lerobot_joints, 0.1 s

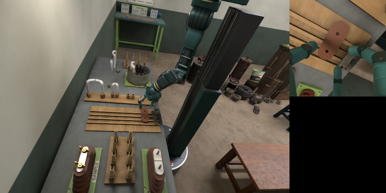R joints -65 -12 128 -32 -90 -132, 240 207 85, 0 0 -100, -99 -17 0, 61, tips 0 -52 152, 28 16 152, -28 16 152. Torso joints 760. Base. Camera 299 848 699, -2 -77 -64, -98 -10 16
{"j1.pos": -65.4, "j2.pos": -11.8, "j3.pos": 127.6, "j4.pos": -32.1, "j5.pos": -90.4, "j6.pos": -132.0, "grip.pos": 41, "thumb_x.pos": 0.0, "thumb_y.pos": -52.0, "thumb_z.pos": 152.4, "index_x.pos": 28.2, "index_y.pos": 16.3, "index_z.pos": 152.2, "middle_x.pos": -27.8, "middle_y.pos": 16.1, "middle_z.pos": 152.4, "t1.pos": 760.3, "forward.pos": 0.0, "left.pos": 0.0, "turn_left.pos": 0.0}

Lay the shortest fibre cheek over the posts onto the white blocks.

{"j1.pos": -64.7, "j2.pos": -12.7, "j3.pos": 126.4, "j4.pos": -31.8, "j5.pos": -88.3, "j6.pos": -131.3, "grip.pos": 42, "thumb_x.pos": 0.0, "thumb_y.pos": -51.3, "thumb_z.pos": 153.2, "index_x.pos": 28.4, "index_y.pos": 16.1, "index_z.pos": 152.2, "middle_x.pos": -27.4, "middle_y.pos": 15.9, "middle_z.pos": 152.3, "t1.pos": 760.3, "forward.pos": -0.1, "left.pos": 0.0, "turn_left.pos": 0.0}
